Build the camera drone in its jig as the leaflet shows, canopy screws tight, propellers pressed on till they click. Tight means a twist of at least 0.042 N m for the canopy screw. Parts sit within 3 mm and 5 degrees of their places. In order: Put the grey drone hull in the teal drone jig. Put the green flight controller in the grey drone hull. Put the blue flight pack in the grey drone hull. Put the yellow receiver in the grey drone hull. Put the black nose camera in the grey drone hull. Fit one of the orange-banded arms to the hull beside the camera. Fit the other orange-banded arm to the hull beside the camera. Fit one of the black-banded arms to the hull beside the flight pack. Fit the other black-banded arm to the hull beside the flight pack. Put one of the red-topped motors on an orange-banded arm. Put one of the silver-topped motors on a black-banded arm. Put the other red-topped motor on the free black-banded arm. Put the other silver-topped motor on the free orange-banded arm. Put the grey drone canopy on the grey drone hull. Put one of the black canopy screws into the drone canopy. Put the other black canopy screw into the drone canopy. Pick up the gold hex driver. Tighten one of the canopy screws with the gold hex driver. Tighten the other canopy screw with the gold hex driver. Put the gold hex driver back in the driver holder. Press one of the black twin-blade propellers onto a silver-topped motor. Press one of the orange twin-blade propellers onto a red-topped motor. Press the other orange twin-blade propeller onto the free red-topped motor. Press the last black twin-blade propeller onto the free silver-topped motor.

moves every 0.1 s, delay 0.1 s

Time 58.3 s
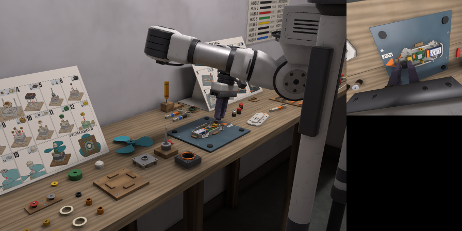C521 R541614540484598485431478431018e490536484

R501509500
R501508500
R500506500e499506500
R500503500e499506500
R500503500
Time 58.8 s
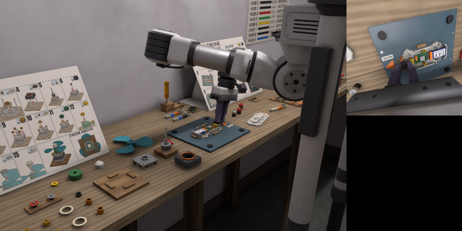C521 R542618540484598485431478431018e490539484

R500503500
R500503500
hold
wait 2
R500502500
R500503500500500500510
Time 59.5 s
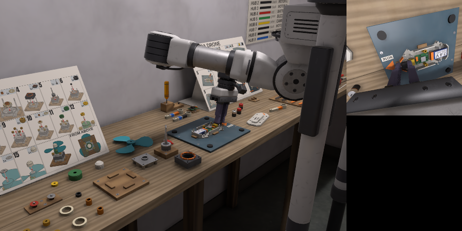C521 R542619540484598485431478431018e490540485

R500502501500500500504
hold
hold
hold
hold
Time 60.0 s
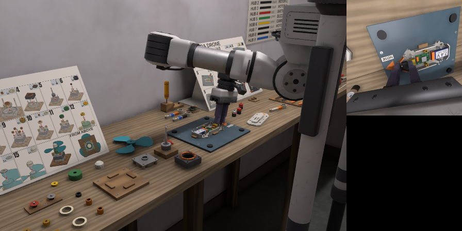C521 R542620540484598485431478431022e490541485

hold
hold
R500491500
R502481501
R511470506502495498500
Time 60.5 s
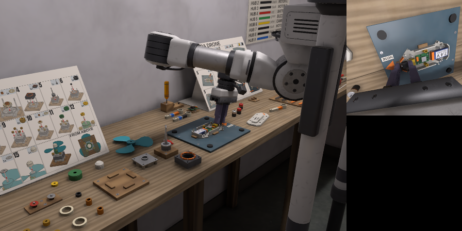C521 R542619540484598485431478431022e490540485

R523467512505490495500
R537477521509483493500
R545492526511479492500
R540500523509482493500
R527501516507488495500
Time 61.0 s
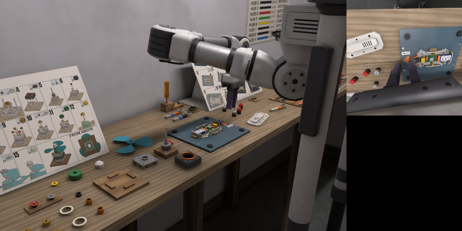C521 R555607547495600494447492416022e493537490

R513500508504494497500
hold
hold
R500501500500500500500
hold
R500500500
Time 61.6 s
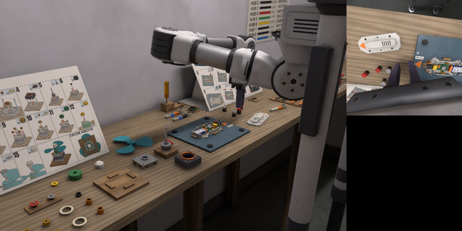C521 R563607552500600500457500410022e494538493

B499498500
B499496500
B499492500
B500489500
B500486500
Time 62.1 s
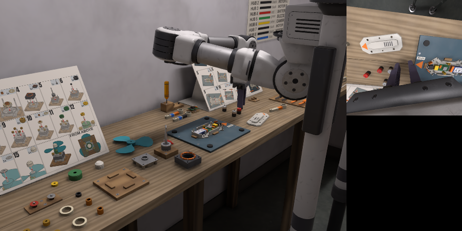C521 R564607553500600500456500410022e495538494

B499483500
B499480500
B499477500
B499474500
B498471500
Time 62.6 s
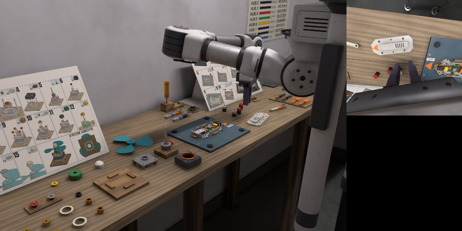C521 R572607560500600500456500410022e502538500

B498469500
B498467500
B498465500
B498462500
B498460501
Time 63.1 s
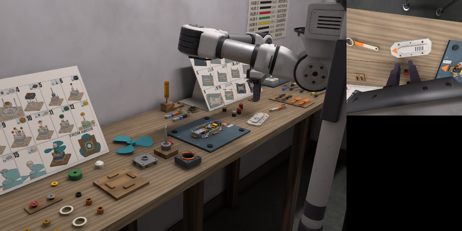C521 R584607571500600500456500410022e514538511

B498459501
B497457500
B497456500
B497455500
B498454500
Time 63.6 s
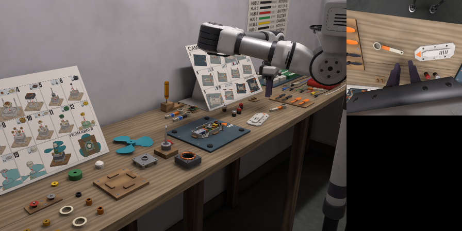C521 R601607586500600500457500410022e530538526

B498453500
B498452500
B497452500
B497452500
B497453500
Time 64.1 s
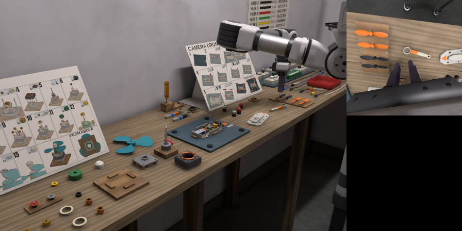C521 R619607603500600500457500410022e548538542

B498453500
B498454501
B497454501
B497455500
B497457500
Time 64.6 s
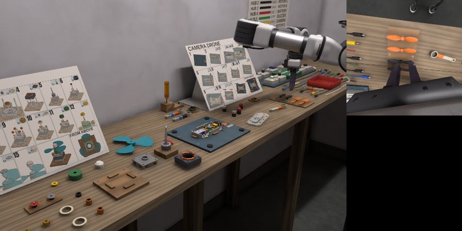C521 R637607619500600500457500410022e566538558

B498459500
B498460500
B498461500
B498463500
B498466500
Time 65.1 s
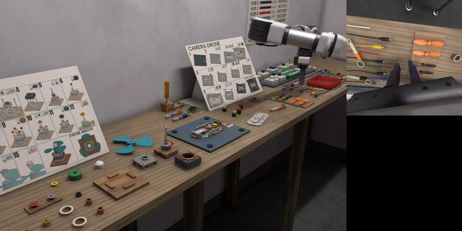C521 R652607633500600500457500410022e582538573

B498469500
B498471500
B499473500
B499476500
B499479500
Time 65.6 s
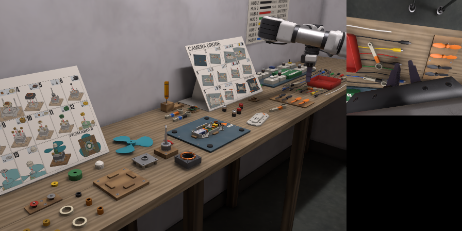C521 R665607644500600500457500410022e596538586

B499482500
B499485500
B499488500
B500492500
B500495501
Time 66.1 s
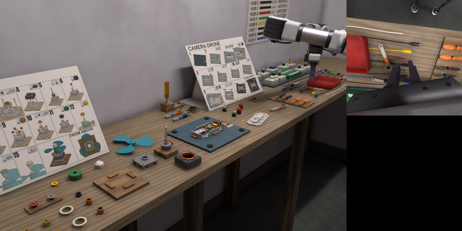C521 R670607649500600500457500410022e601538590

hold
hold
hold
R506501507
R514503515
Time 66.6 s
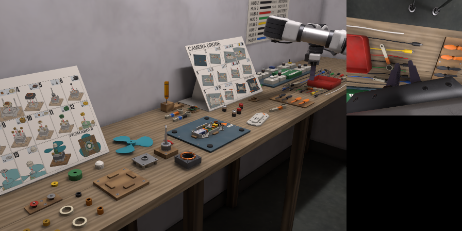C521 R671607650500600500457500410022e602538592

R525508525
R530513529501500500500
R523517523
R511518512
R503512504
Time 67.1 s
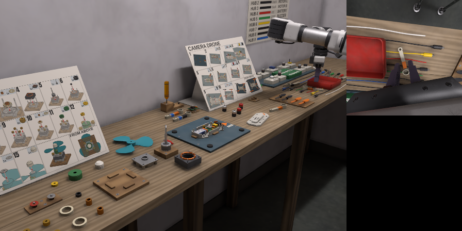C521 R682614661500600500457500410022e610542606

hold
hold
hold
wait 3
R500505500
R500511500
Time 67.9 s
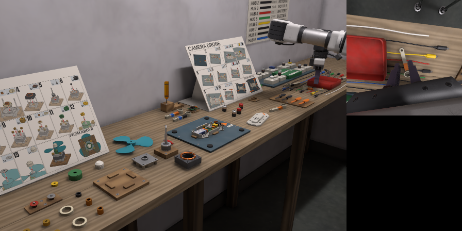C521 R682615661500600500457501410022e610543606

R501517500
R500519500500501500500
R500516500
R500512500
R500507500
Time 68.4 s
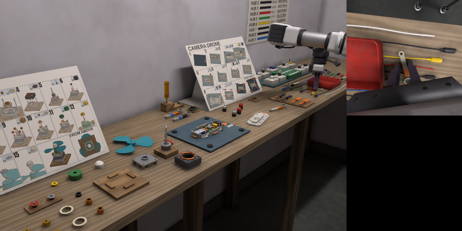C521 R682623661501600500456500410022e610547607

hold
hold
R500499500500500500486
hold
R500500500
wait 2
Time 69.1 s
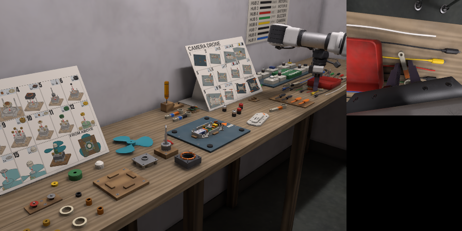C521 R682624661500600500456501410020e611548607

hold
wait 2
R500491500500500500497
R499480499500499500497
R495465496500496500497
R490459490500492500497
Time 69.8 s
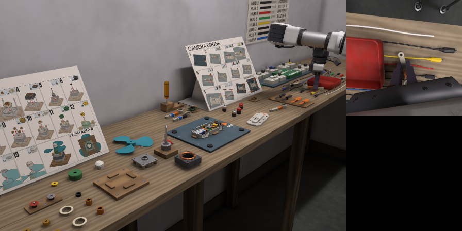C521 R682620661501600500457501410011e610546607

R477468478500483500504
R466485466499474500500
R459496459499469500500
R459499458499468500500
R459500459500468501500e479496438
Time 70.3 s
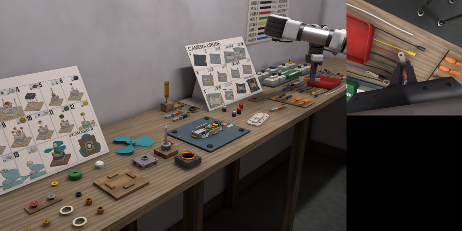C521 R666608646500600500495501400011e599536582

R459500459499468501500
R458500459499469500500
R458500458499469500500
R459500458500468500500
R459500459499468500500
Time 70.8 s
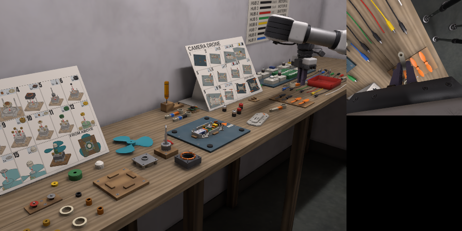C521 R647608627500600500545500411011e594535555

R459500460499468500500
R459500459499469501500
R459500459500469501500
R458500459500468500500
R458500459499468500500
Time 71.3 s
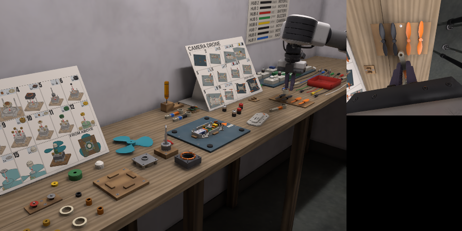C521 R626608606500600500586500450011e601532520

R459500459499468500500e527500454
R459500459499469501500e527501458
R459500459500469501500
R459500459499469500500
R459500459499468500500
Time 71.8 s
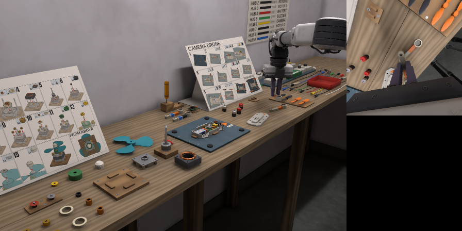C521 R604608585500600500600500505011e615532496

R458500459499468500500
R458500459500468501500
R459500459500469501500
R459500459500469501500
R459500459499468500500
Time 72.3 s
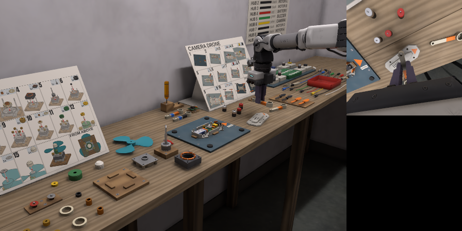C521 R582608563501600500581499559011e626532485

R458500459499468500500
R458500460500469501500
R459501460500469501500
R461505461499470501500
R464509465499473500500
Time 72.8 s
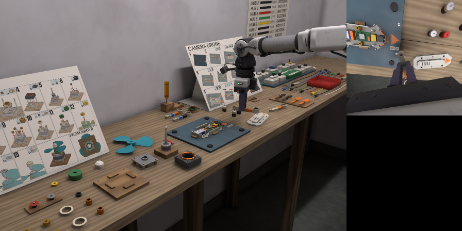C521 R560608542501600501536499593011e628533483

R476515476500481500500
R488517489500491501500
R496512497
R499504500
R500501500500500500500
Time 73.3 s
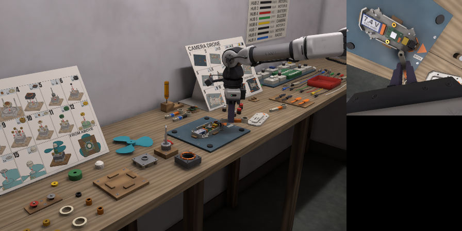C521 R549614531500600501508499600011e625537484

hold
hold
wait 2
R498500501
R496501502
R496502502500501501500
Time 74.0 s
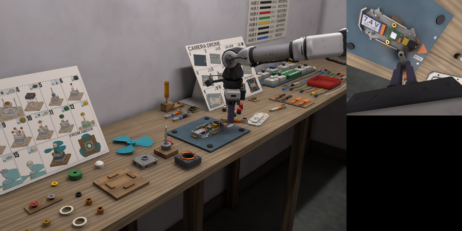C521 R549614531500600501508499600011e625537485

R496502502
R498503501
R499504501
R500504500
R500503500
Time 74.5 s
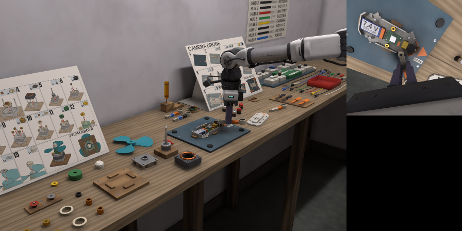C521 R548616532500600501509499600011e624538485

R500503500
R500503500
hold
hold
hold
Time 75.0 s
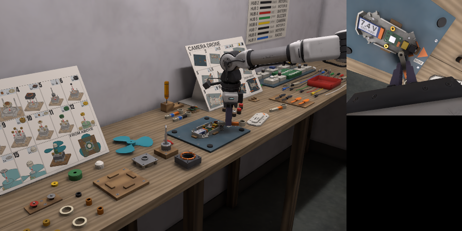C521 R548617532500600501509499600011e624539485

R500504500
R500508500
R500511500
R500509500
R500506500
hold
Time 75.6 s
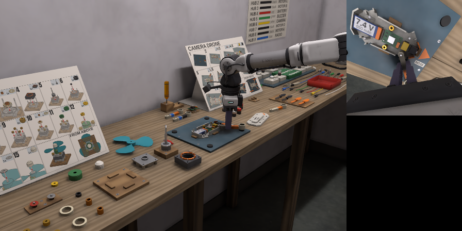C521 R548621532500600501509499600011e623540485

hold
hold
hold
R500501500500500500510
R500501500500500500509
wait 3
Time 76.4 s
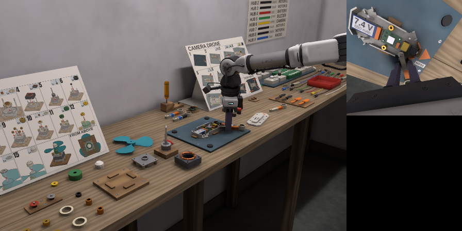C521 R548621532500600501509499600020e623541485

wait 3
R500492500
R501482501
R505470505500498500500e505485499
R512465512500496500500e507483498
R524475523500492500500
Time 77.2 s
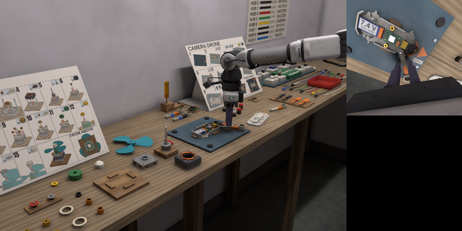C521 R549615533499600501508499600020e624537485

R534489532499489500500
R539499537500487499500
R540500538500486499500
R540500538500486499500
R540500538500487500500
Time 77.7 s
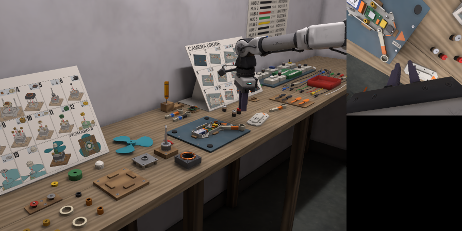C521 R565608549499600500489500599020e627529485

R540500537500487500500
R540500537501487499503
R540500538501487499500e490496511
R540500538500487499500e485509510
R539500538500487500500e482510513
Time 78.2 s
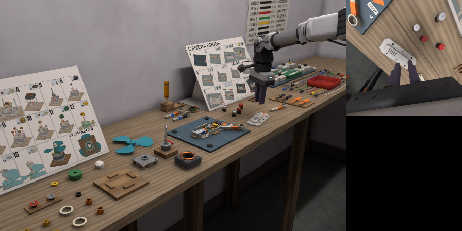C521 R586608568500600500466500594020e624524489

R539501537500487500504e481503518
R537505535500487500500
R533511531500488499500
R522515521500492499500
R511516510
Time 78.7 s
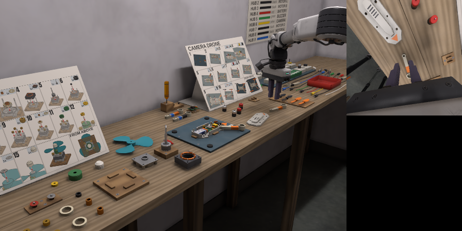C521 R606610586500600500445500584024e614526500

R503511502
R501504500
hold
hold
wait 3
R501506500
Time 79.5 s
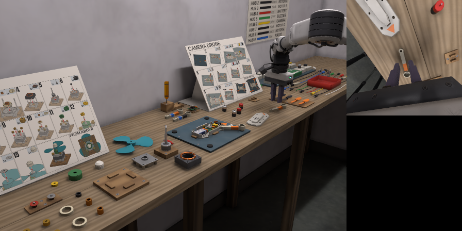C521 R609615589500600500443500582024e611528503

R501512500
R502517500
R501518499
R501516499
R500512500501500501500
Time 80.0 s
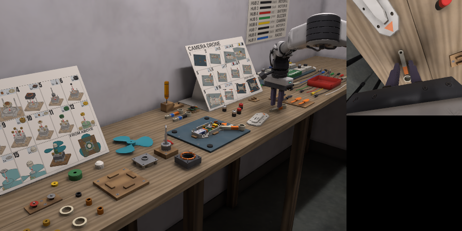C521 R609621589501600500443500582024e610531504

R500507500
R501502500
hold
R500500500500500500484
hold
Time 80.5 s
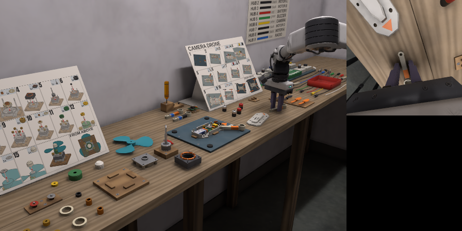C521 R609624589500600501443499582024e609533504

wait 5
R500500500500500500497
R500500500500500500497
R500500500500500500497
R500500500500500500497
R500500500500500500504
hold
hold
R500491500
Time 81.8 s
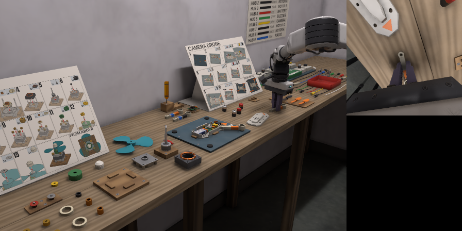C521 R609624589500600501443499582011e609533504

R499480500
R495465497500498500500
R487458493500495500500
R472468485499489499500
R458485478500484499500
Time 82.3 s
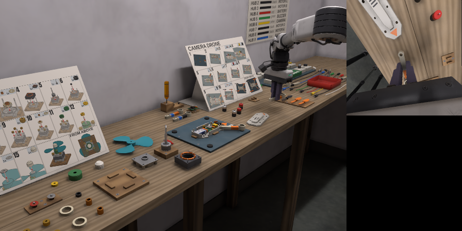C521 R604609586500600501437499578011e615524499

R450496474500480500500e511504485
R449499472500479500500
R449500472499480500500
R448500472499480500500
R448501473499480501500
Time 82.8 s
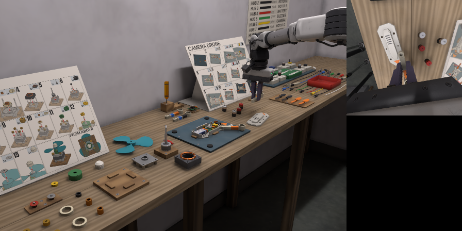C521 R577608572501600500414501551011e619526494

R448500473500480501500
R449500473500480501500
R449500473500479501500
R449500473499479501500
R449501473499480500500
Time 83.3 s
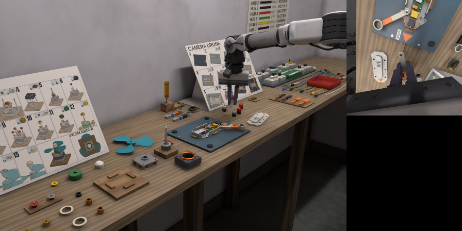C521 R553608559500600501402500519011e616529496

R451505474500481500500
R455511476500483501500
R470515484499488501500
R485518493499494501500
R495512499
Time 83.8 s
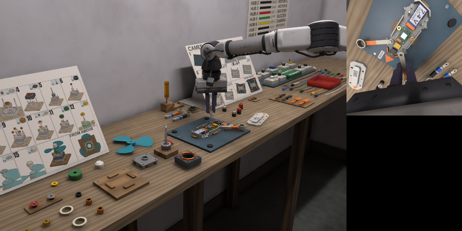C521 R532612548501600501400501491011e609535502

hold
hold
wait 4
R501502501
R501504501
R501505501
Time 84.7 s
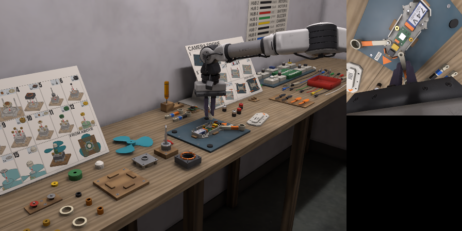C521 R532615548500600500400500491011e609537503

R500504500
R500504500
R500504500
R500503500
R500502500e501504498
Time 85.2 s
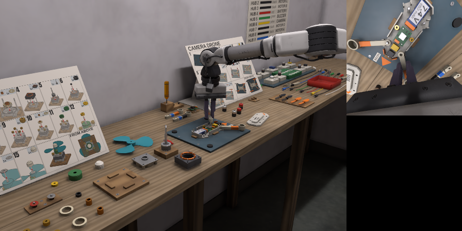C521 R532617548500600500400500491011e608538503

R500502500
hold
hold
hold
R500503500
R500508500
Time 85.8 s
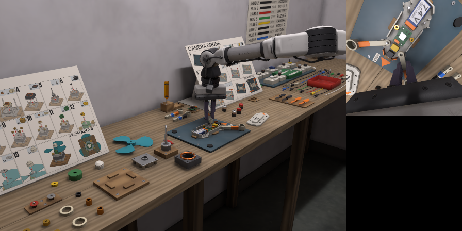C521 R532618548500600500400500491011e608539503

R501511500
R500509500
R500505500
hold
hold
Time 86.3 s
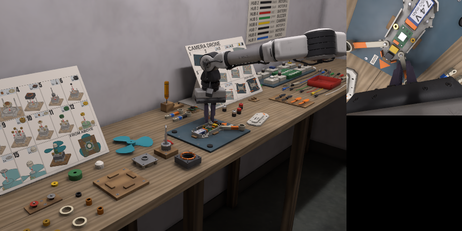C521 R532621548500600501400500491011e608541503

R500502500500500500510
R500502500500500500509
hold
hold
hold
hold
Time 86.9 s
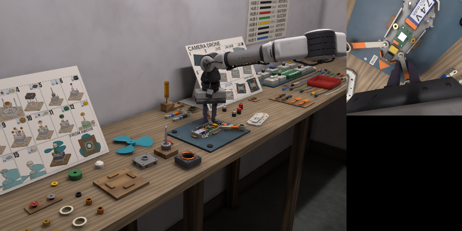C521 R532622548500600501400500491020e608541502

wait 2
R500491500
R501481501500501500500
R508470506500504500500
R517465512500509500500
R530475522500516500500
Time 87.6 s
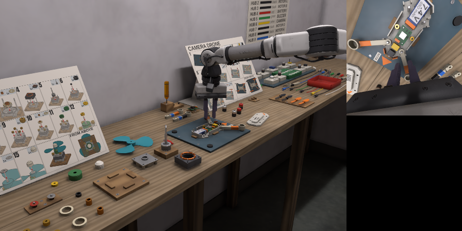C521 R533615549500600501400500493020e609537502

R541490530500522499500
R546499533500525499500
R546500534500526499500
R547500534500526499500e503497497
R547500534500526499500
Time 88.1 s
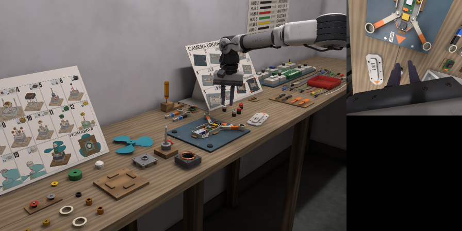C521 R556608565500600500406500535020e614529498

R547500534500525499500
R546500534501525500500
R546500535501525500500
R546500534500526499500
R546500534500526499500
